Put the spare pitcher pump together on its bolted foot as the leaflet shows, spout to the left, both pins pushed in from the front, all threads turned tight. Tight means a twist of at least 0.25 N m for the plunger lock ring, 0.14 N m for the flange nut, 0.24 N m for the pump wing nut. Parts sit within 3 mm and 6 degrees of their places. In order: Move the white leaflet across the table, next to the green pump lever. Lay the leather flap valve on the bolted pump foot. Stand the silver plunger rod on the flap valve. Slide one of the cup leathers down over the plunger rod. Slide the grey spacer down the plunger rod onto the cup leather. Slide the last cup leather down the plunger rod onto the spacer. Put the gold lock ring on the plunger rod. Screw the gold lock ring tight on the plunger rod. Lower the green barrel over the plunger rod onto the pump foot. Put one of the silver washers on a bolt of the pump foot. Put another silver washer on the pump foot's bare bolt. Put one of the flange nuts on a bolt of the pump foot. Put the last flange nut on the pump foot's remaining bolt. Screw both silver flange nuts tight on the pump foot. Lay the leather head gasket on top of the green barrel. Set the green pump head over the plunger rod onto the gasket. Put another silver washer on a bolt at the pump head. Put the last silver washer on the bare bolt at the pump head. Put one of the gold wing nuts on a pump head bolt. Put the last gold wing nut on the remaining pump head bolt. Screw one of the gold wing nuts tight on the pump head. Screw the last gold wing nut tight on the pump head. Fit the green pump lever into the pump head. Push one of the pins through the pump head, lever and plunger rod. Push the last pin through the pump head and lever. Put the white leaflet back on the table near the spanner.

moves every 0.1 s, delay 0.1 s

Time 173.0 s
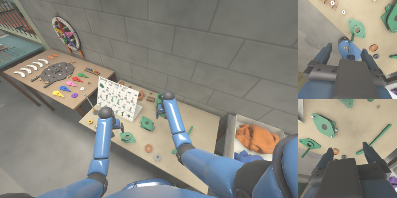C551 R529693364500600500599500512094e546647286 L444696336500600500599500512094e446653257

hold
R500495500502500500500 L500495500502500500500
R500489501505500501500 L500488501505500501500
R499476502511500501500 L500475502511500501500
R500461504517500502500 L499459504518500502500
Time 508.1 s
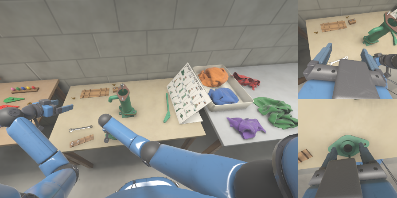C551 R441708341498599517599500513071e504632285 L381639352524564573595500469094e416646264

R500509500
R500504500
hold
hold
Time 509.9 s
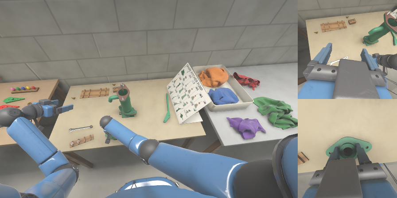C551 R440711341498599517599500513054e504631286 L381639352524564573595500469094e416646264

R500484500
R499475501
R496466507499495498500
R492457514498488496500
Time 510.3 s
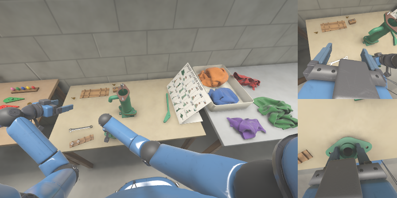C551 R440704341498599517599499514054e505633284 L381639352524564573595500469094e416646264

R488450522497482495500
R486448525495477494500
R486446524495476495500
R487444520496476498500
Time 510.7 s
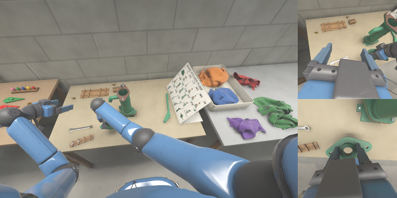C551 R434680352502599510588493547054e495616296 L382639351524564573595500469094e417646263

R489443517497475500500
R492442518498475500500
R495443520498476501500
R498444523499476503500
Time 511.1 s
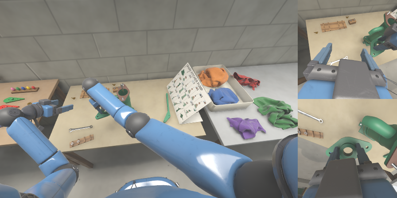C551 R430659360499600507567495574054e492605302 L381639352524564573595500469094e416646264

R504447527500476504500
R509449529500476505500
R517452530501476505500
R525456529502476505500
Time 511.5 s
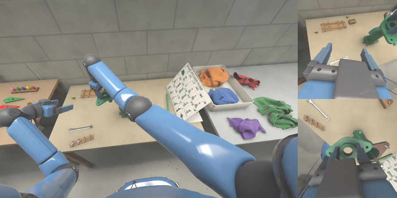C551 R434634374489599504531499595054e494589313 L382639351524564573595500469094e417646263

R534466526501476504500
R539475523500478503500
R538485517500482502500
R532493510500486501500
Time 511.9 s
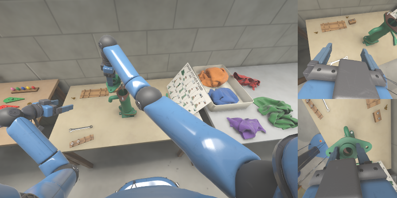C551 R448623383483599501501499600054e501587319 L381639351524564573595500469094e416646263

R521500503500491500500
R511502500499495500500
R504501499
R501498499
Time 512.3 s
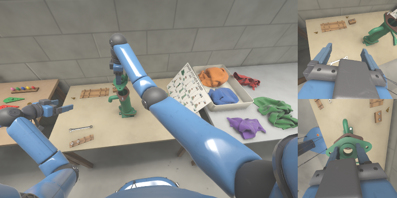C551 R456624385482598497488500599054e507591322 L381639352524564573595500469094e416646264

hold
hold
hold
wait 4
R501497498
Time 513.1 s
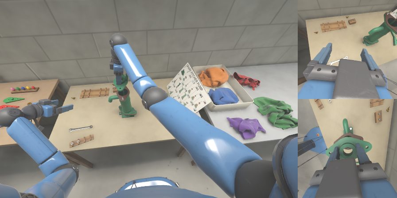C551 R456624385482598498488500599054e507591322 L381639351524564573595500469094e417646263

hold
R501497499
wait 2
R500500499501500499500
R500503499
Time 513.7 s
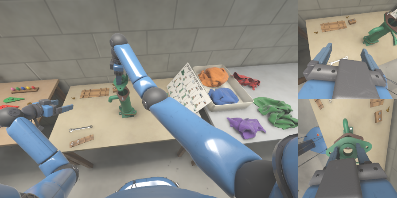C551 R456624385482598498488500599054e507592322 L381639351524564573595500469094e417646263

R500507498
R500510499
R500516499
R500520499
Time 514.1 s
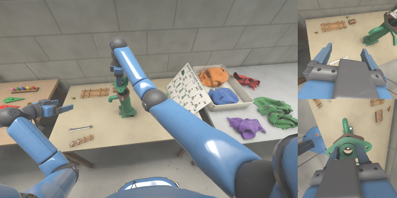C551 R456628385483599498488500599054e507593321 L381639352524564573595500469094e417646264

R501520499
R501518499
R501513499
R501508499
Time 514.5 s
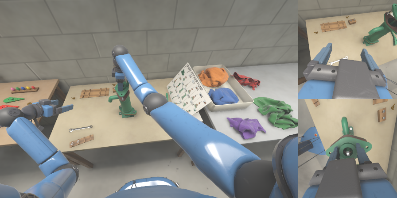C551 R456639385483599498488500599054e508598320 L381639351524564573595500469094e417646263

R500504499
R500502499
R500501499
R501501499
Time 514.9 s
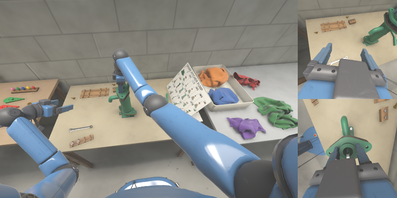C551 R456642385483599498488500599054e508599320 L381639352524564573595500469094e417646263

R501500499
R501499500
hold
hold
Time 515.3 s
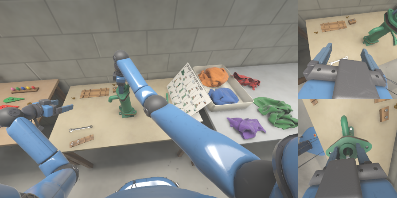C551 R456644385483599498488500599054e508599319 L381639351524564573595500469094e417646263

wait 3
R500499499
R500501499
R500502499
R500502499
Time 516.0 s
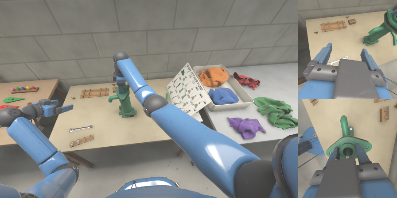C551 R456645385483599498488500599054e508599319 L381639352524564573595500469094e416646264

R500502499
R500501499
hold
hold
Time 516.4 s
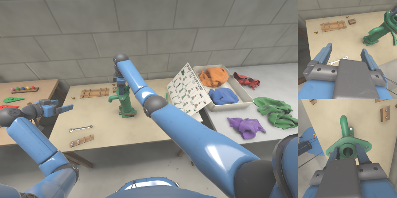C551 R456647385483599498488500599054e508600319 L381639351524564573595500469094e417646263

hold
R500499499501499500510
R500499499501499500506
R501498499500500500500
R501500499
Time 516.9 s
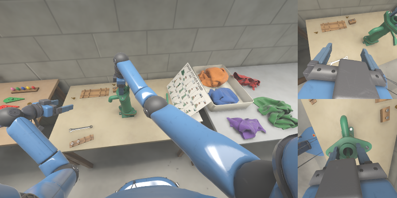C551 R455647385483599499487499599062e508600319 L381639352524564573595500469094e416646264

hold
hold
hold
hold
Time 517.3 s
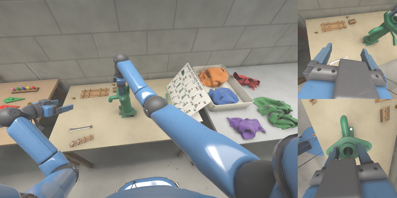C551 R455647385483599499488499599060e508600319 L381639352524564573595500469094e416646264

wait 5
R500500500
hold
hold
R502492500 L500508497497498500500
R503484500 L499519493494495500500
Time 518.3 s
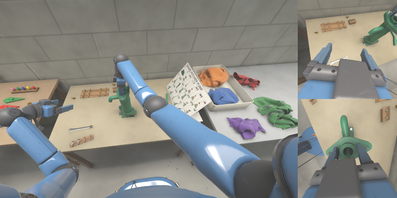C551 R456646385483599499488499599060e508600319 L381639351524564573595500469094e417646263

R504477500 L498534487489490499500
R504474500500501501500 L497547481484485499497
R501477500500506504500 L496554478481483499500
R498482501500512508500 L494557477480482499500
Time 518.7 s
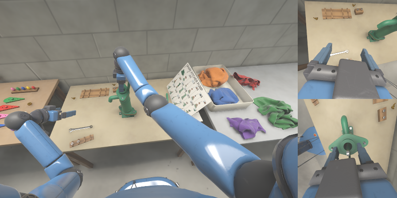C551 R457636385481598499490499599060e509599320 L380657345513577562599494487094e424650259

R503482504500516513500 L494559478481482500497
R512477508502519517500 L496558477481482500500
R525471511505519519500 L498555475481482500497
R537469511506517518500 L498550474481482501500
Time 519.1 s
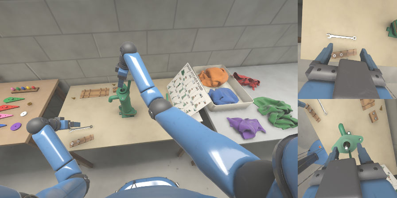C551 R459628387465593507512497599060e515607320 L378680336501591542599492514088e429652256

R548480510504515515500 L499542478485485501497
R555494508502513512500 L500533484489490500500
R557506506501511510500 L500522490493494500497
R557513507500509508500 L499513497
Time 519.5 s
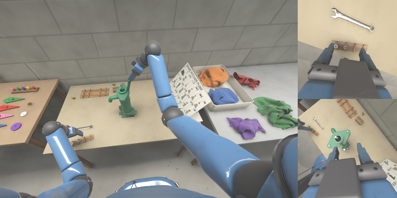C551 R479620392448582523536497593060e530620318 L377699327494598519593498536082e431652255

R557517508500508507500 L500506499500500500497
R556518509501507506500 L500501499500500500500
R556518509502507506500 L500499500500500500497
R556518509503507505500
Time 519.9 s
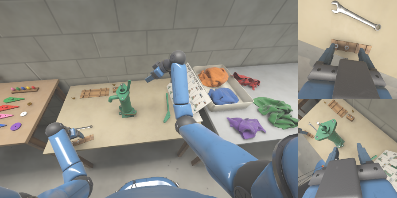C551 R507628396442574532549501587060e550631311 L377703326494598516592500539073e432652254

R554518507504507505500 L500500500500500500497
R550516506504506505500
R541513504504505504500 L500499500500500500497
R532510503503505503500
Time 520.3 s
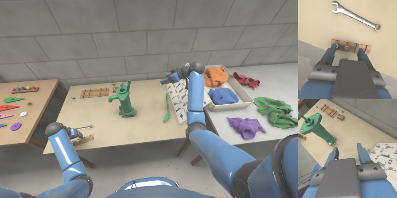C551 R528634399440568541557501582060e558635306 L377703326494598516592499538070e432652254

R523507501502504502500 L500500500500500500497
R516505500502502501500
R509503500501501500500 L500500500500500500497
hold
